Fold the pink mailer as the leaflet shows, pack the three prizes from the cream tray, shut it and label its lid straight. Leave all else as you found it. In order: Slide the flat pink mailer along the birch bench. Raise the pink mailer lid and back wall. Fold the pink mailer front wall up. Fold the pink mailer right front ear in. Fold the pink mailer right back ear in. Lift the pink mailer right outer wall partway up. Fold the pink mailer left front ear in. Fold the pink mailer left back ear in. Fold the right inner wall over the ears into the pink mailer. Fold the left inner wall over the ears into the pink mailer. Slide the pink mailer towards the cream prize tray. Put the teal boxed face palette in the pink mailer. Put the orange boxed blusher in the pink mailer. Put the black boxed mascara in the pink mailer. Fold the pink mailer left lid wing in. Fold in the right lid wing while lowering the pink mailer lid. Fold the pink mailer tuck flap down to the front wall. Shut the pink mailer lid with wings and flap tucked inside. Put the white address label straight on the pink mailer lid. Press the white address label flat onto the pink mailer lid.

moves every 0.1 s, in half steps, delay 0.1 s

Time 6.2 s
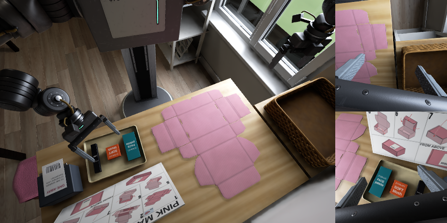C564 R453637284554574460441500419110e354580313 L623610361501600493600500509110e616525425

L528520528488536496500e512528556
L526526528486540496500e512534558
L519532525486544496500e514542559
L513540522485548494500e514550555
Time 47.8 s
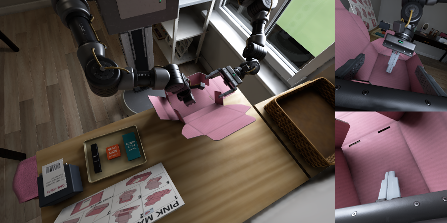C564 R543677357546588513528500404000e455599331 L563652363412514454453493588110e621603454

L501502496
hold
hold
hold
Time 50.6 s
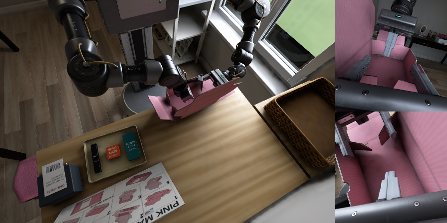C564 R538662355550586514527499404000e449591326 L552659366412508453453499588086e618612454

R429430461504508486500
R424442455504512486500
R420452452504514486500
R414454449504516486500
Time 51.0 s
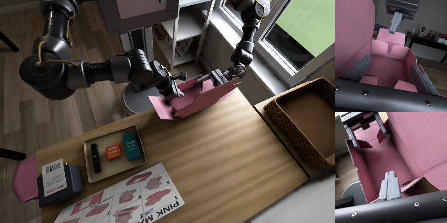C564 R522648347560579512521499402000e427585319 L552660366412508454453500588086e618612454

R414456449504516486500
R415460447502518484500
R416484450501520482500e365510523
R416508452501524478500 Le501496496
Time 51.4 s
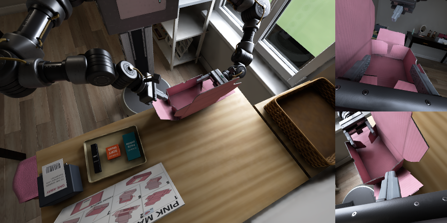C564 R504639337569572505508499400000e399584319 L552660366412508453453500588086e618612454

R421532456502526474500
R427548459500526474500
R436566465499522476500
R448578468497518479500
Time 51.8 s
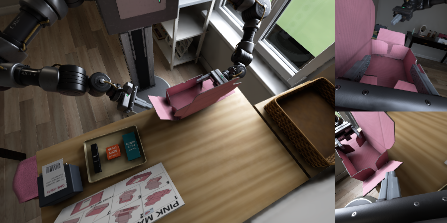C564 R487646328581559491490500401000e372593329 L552660366412508453453500588087e618611453

R463584476497514481500
R478584485496512483500
R514566504499508492500
R549542523500504500500
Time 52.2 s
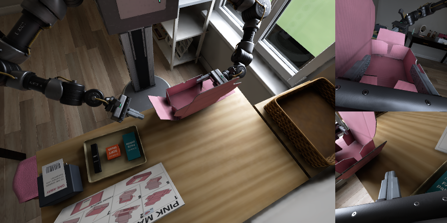C564 R480663324586548482480500402000e362606340 L552660366412508453453500588087e618611453

R566512532503506510500e561524472
R560486531505510519500e568496459
R551462526508512525500
R543452522510512532500
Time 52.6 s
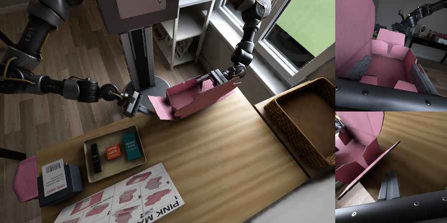C564 R492664330580556479475500403000e372611336 L552660366412508453453500588086e618611453

R542454520509516534500
R544458520512518532500
R547466521512522532500
R544472518510522530500
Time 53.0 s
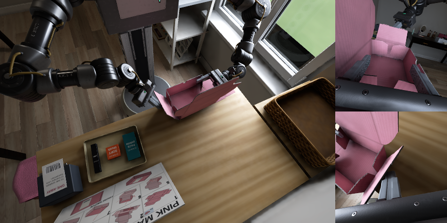C564 R501654335564573476464501407000e397597322 L552660366412508453453500588087e618611453

R527482510505514521500
hold
R498502498502502502500
hold
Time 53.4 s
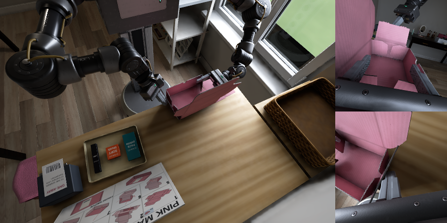C564 R506651337553580473456499410000e420583318 L552660366412508454453500588086e618611453

hold
hold
hold
R504502501
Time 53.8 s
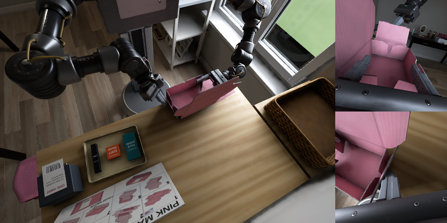C564 R506651337553580474456500410000e420583318 L552660366412508454453500588087e618611453

hold
hold
hold
R515500506505512507510 L504512501504500501497
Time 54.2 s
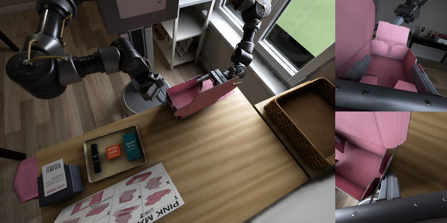C564 R506651337553580474456500410000e421583318 L552660366412508454453500588087e618611453

R529498512510526514519e600450508 L504512501502500500493
R536496515510532516500e618434521
R534496515510532516527e611430528 L506512503502500500494
R528498514508534513500e598434534 L504512503
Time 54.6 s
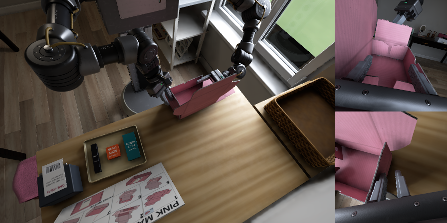C564 R511650340541586471441501419026e437575321 L552660366412508454454500589076e618611453

R525500512508534511522e591444539 L502512500
R527504512507534507500e579454540 L502512500
R527510512505534505525e573468541
R525520510506532503500e561478537
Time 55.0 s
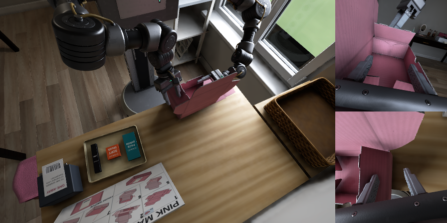C564 R516651343527590467423500436061e455563328 L552660366412509454453500589077e618611453

R523528507506530503511e557488537
R520534503502522502500e543506526
R516538500500514500493e530524516
R514542500500508500500
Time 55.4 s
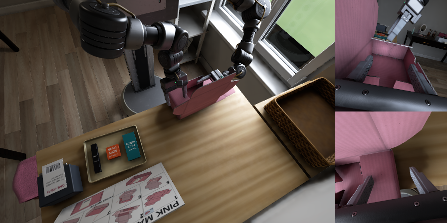C564 R520657344519591464413499451079e467561335 L552660366412509454454500589076e618611453

R512544498500504500483
R510548497
R508546497500500500486
R505546497
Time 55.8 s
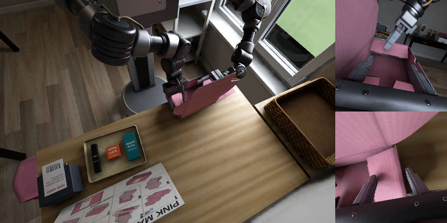C564 R522665344519591464411500454056e470568337 L552660366412509454453500589076e618611453

R497544493500500500486
R493538493
R494536497
R497526495
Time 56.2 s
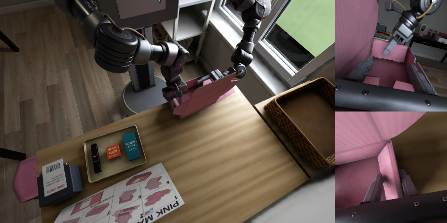C564 R521673344519591464411500454036e470574336 L552660366412509454453500589076e618611453

R496510497500500500484
R495500495
R493496495500500502490
R493496493499498504490
